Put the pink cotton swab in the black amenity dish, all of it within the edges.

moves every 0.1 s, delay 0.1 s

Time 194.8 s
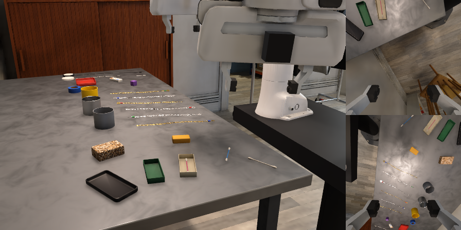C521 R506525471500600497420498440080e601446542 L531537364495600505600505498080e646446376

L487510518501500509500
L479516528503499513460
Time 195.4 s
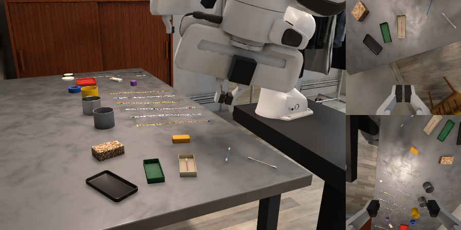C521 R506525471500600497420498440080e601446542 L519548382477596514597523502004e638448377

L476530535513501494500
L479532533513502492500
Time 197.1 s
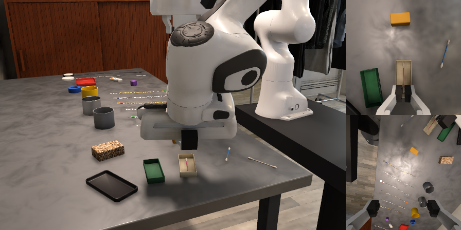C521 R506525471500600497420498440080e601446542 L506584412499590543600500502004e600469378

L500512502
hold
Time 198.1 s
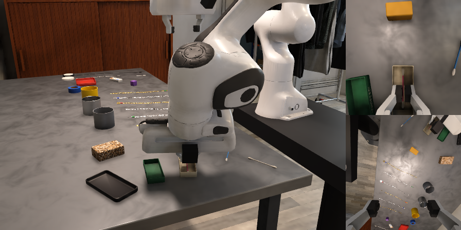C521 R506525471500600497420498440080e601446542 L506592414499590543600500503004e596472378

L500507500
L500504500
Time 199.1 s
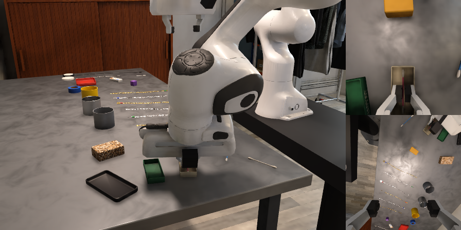C521 R506525471500600497420498440080e601446542 L506594414499590544600500503004e595473378

L500484500
L499485499
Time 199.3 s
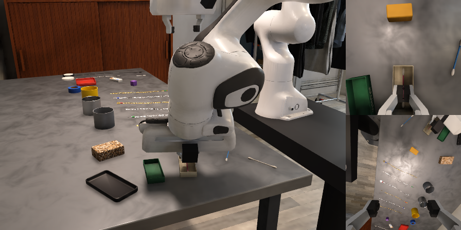C521 R506525471500600497420498440080e601446542 L506590414499590544600500503000e597472378

L498488499
L499493500
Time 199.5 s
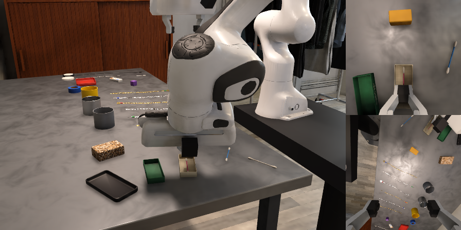C521 R506525471500600497420498440080e601446542 L506587413499590544600500503000e598470378

hold
L500500500
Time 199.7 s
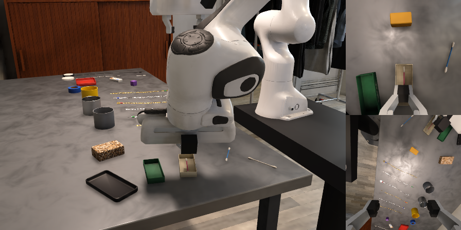C521 R506525471500600497420498440080e601446542 L506586413499590544600500503000e599469378

hold
L500501500499500500510
L501506500499500500507
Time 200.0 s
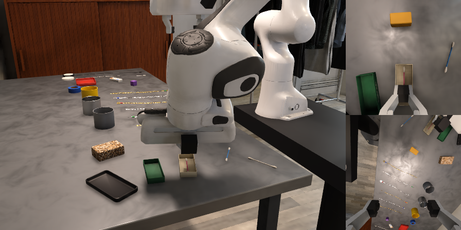C521 R506525471500600497420498440080e601446542 L506586413499590544600500503000e599469378

L501510501
L501511500
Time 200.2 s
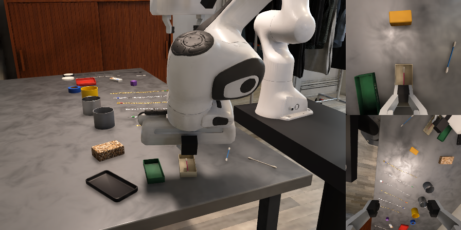C521 R506525471500600497420498440080e601446542 L506588413499590543600500502000e599470378

L500508500
hold
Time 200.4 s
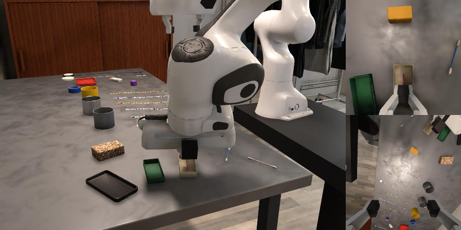C521 R506525471500600497420498440080e601446542 L506590413499590543600500502000e597471378

hold
L500500500
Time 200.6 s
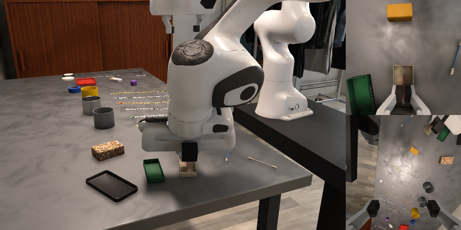C521 R506525471500600497420498440080e601446542 L506590413499590543600500503004e597471378

hold
hold
hold
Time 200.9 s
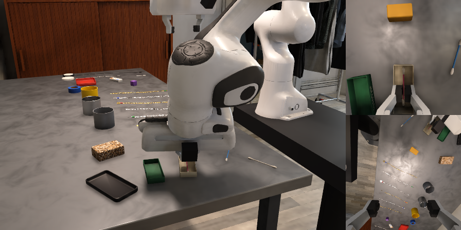C521 R506525471500600497420498440080e601446542 L506591413499590543600500503004e597471378

L500502500
L500505500
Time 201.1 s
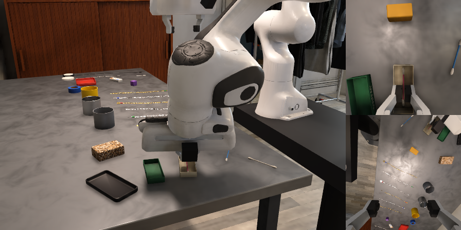C521 R506525471500600497420498440080e601446542 L506591413499590543600500503004e597471378

L500507500
L500507500
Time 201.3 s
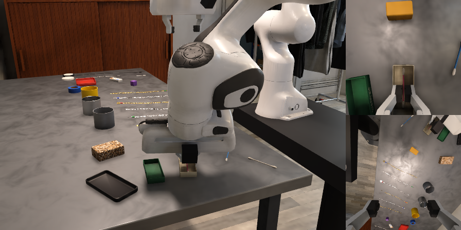C521 R506525471500600497420498440080e601446542 L506592413499590543600500503004e596472378

L500506500
L500506500
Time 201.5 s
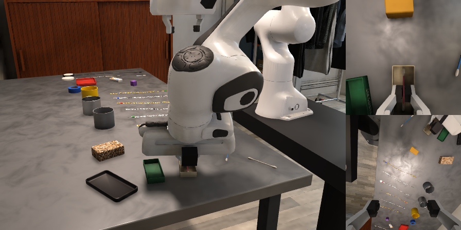C521 R506525471500600497420498440080e601446542 L506593413499590543600500502004e596473378

hold
L500501500
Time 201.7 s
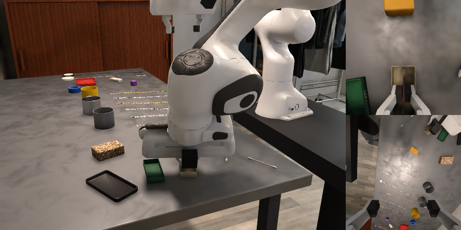C521 R506525471500600497420498440080e601446542 L506594413499590543600500503004e595474378

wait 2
L500501500500501500495
hold
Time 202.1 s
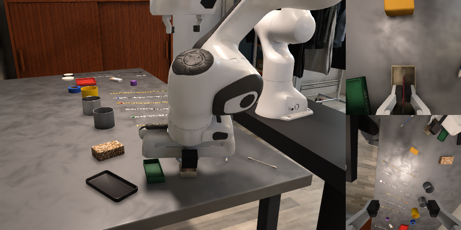C521 R506525471500600497420498440080e601446542 L506594413499590543600500503004e595474378

hold
hold
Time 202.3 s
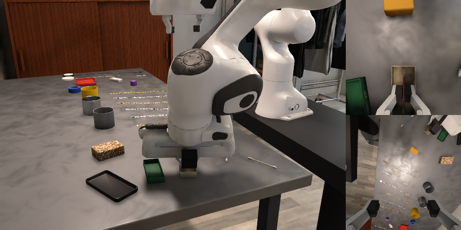C521 R506525471500600497420498440080e601446542 L506594413499590543600500502004e595474378

hold
hold
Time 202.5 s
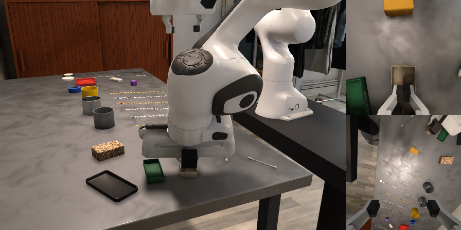C521 R506525471500600497420498440080e601446542 L506594413499590543600500502001e595474378

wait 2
L500497500
L500493500
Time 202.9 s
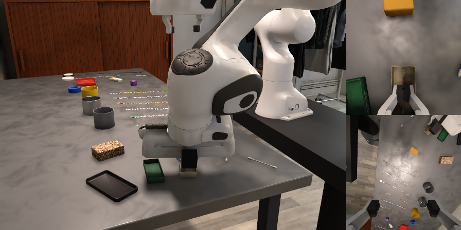C521 R506525471500600497420498440080e601446542 L506594413499590543600500502001e595474378

L500487501
L500484500
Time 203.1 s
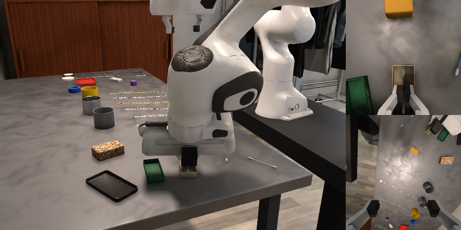C521 R506525471500600497420498440080e601446542 L506592413499590543600500502001e596473378

L499484500
L498487499
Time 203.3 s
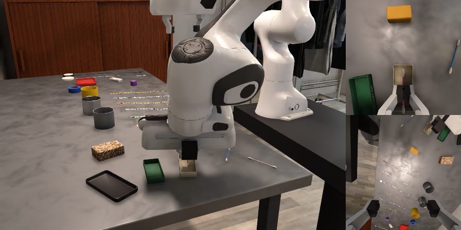C521 R506525471500600497420498440080e601446542 L506589413499590543600500502001e597471378

L499493499
hold
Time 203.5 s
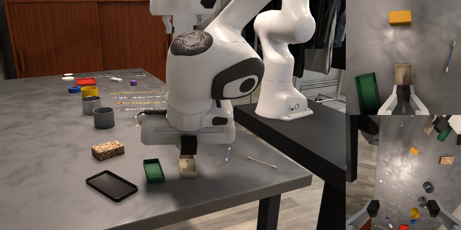C521 R506525471500600497420498440080e601446542 L505586413499590543600500502001e599470378

L500500500
hold
L499500500500499500500
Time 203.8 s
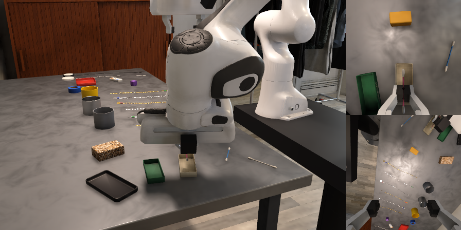C521 R506525471500600497420498440080e601446542 L505586413499590543600500502001e599469378

L494496497500497500500
L486491493500494500500
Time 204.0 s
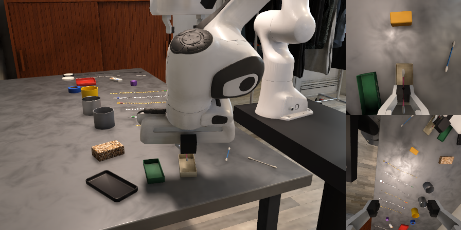C521 R506525471500600497420498440080e601446542 L505586413499590543600500503001e599469378

L473489486500490500500
L463490481500487500500
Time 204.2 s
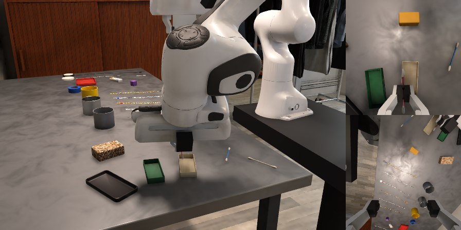C521 R506525471500600497420498440080e601446542 L501583411496590543600500509001e599470378

L459494479500485500500
L458498479500485501500
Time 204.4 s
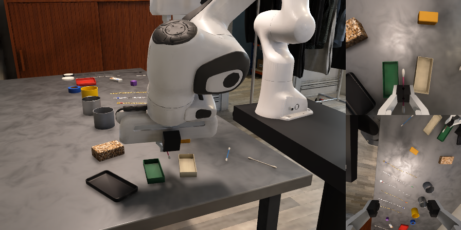C521 R506525471500600497420498440080e601446542 L492581406492590542598499520001e596472377

L458503479500485501500
L458507479500484501500
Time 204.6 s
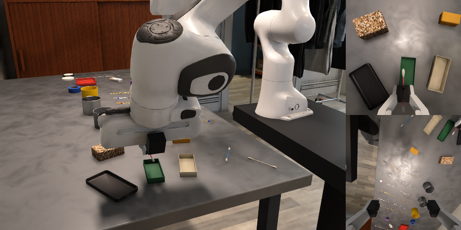C521 R506525471499600497420498440080e601446542 L483581402487590541595500531001e593476377

L460513480500484501500
L464518483500486501500
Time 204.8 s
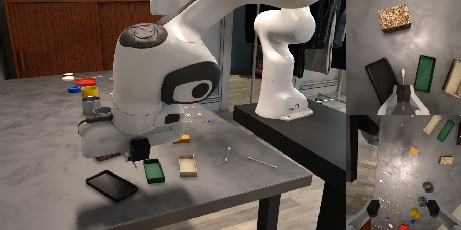C521 R506525471499600497420498440080e601446542 L473583397482590539591500542001e589482377

L475519487500489501500
L486515493500493501500
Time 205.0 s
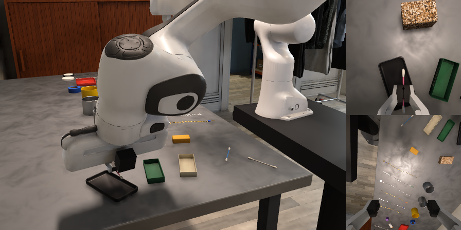C521 R506525471499600497420498440080e601446542 L466587393479591537586499551001e584489377

L494507498
L498503500500499501500
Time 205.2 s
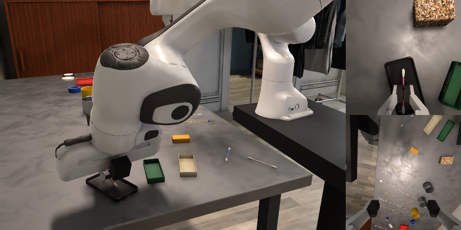C521 R506525471499600497420498440080e601446542 L464590392477591536584499555001e582493377

L500500501
hold
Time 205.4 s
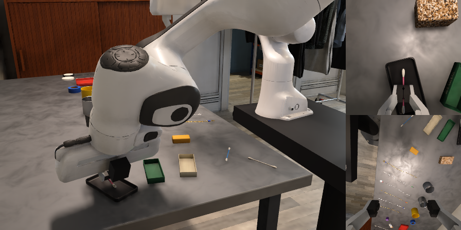C521 R506525471500600497420498440080e601446542 L464590392476590536583500555001e582494377

hold
hold
L502505501
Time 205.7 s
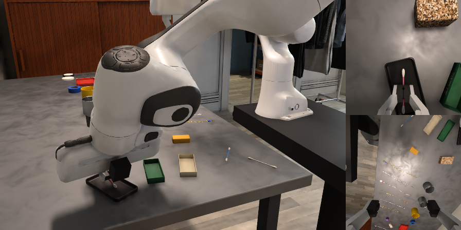C521 R506525471500600497420498440080e601446542 L464590392476590536583500555001e582494377

L503509501
L502510501
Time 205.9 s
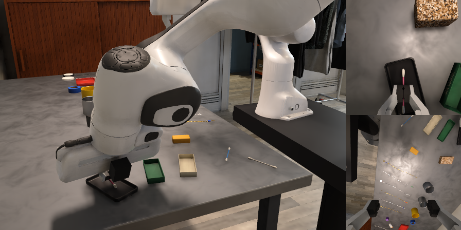C521 R506525471500600497420498440080e601446542 L464591393476590536583500555001e582494377

L501507500
L501504500
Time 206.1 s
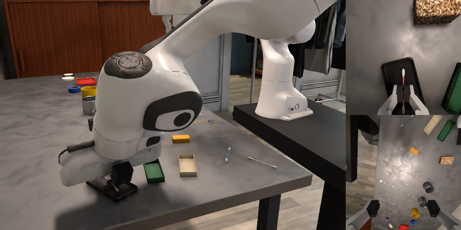C521 R506525471500600497420498440080e601446542 L464593393476590536584500555001e581495377

hold
hold
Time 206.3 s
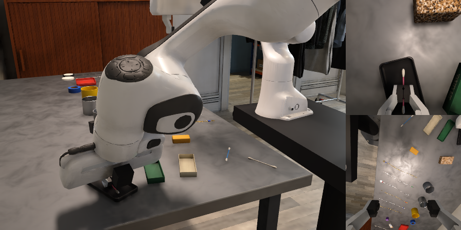C521 R506525471500600497420498440080e601446542 L465594393476590536583500555001e581495377

L500500500500500500510
L500500500500500500508
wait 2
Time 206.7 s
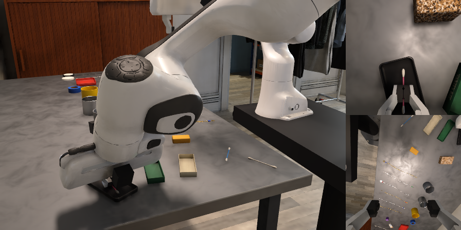C521 R506525471500600497420498440080e601446542 L465594393476590536583500555001e581495377

L500499500
L500494500
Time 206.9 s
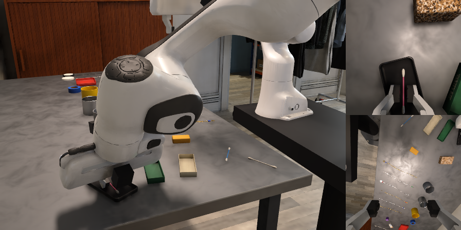C521 R506525471500600497420498440080e601446542 L465594393476590536583500555008e581495377

L501486500499500501500
L505474499496499503500
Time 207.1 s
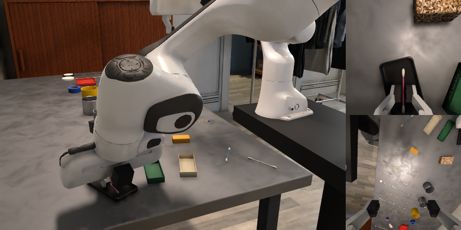C521 R506525471500600497420498440080e601446542 L465593393476590536583500555008e582494377

L510464499493498504540
L516460499491498505540
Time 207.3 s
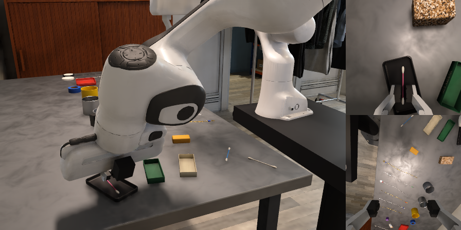C521 R506525471500600497420498440080e601446542 L466588392474591533583503556008e584490378

L521463498490498505540
L525466497490498505540
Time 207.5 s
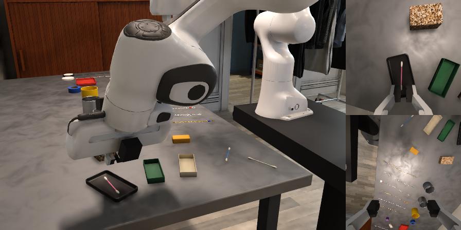C521 R506525471500600497420498440080e601446542 L469579392470591527582510557008e589481381

L526469497490498505540
L522477497492498504540
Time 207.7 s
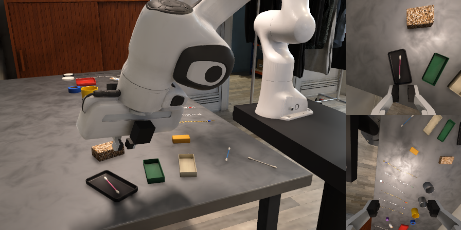C521 R506525471500600497420498440080e601446542 L474571392465592520580518557025e595473383

L515486498494499502534
L508494499
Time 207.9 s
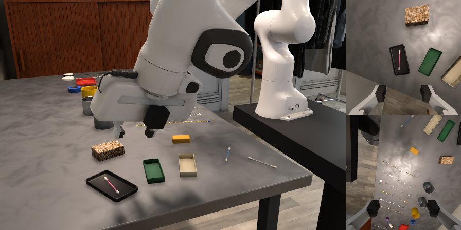C521 R506525471500600497420498440080e601446542 L480566391461591514578525557065e601468385

L502498500499500500500
hold
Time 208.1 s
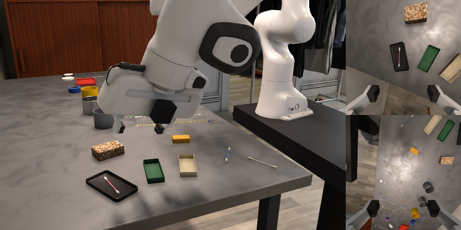C521 R506525471500600497420498440080e601446542 L482564391461591511578526557080e603466386

hold
hold
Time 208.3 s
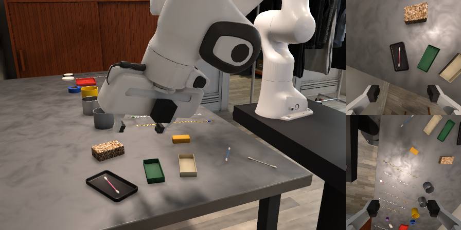C521 R506525471500600497420498440080e601446542 L482564391461591511578527556080e603466386

hold
hold
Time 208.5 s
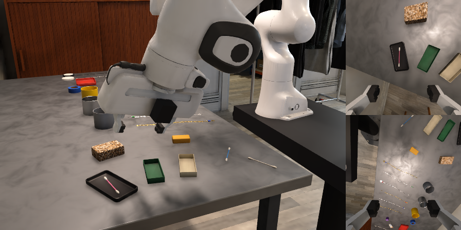C521 R506525471500600497420498440080e601446542 L482564391461591511578527556080e603466386

hold
hold
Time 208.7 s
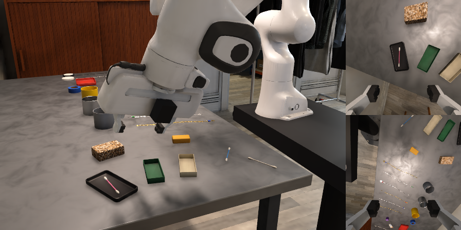C521 R506525471500600497420498440080e601446542 L482564391461591511578527556080e603466386

hold
hold
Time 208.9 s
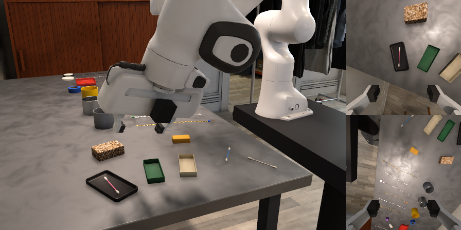C521 R506525471500600497420498440080e601446542 L482564391461591511578527556080e603466386

done
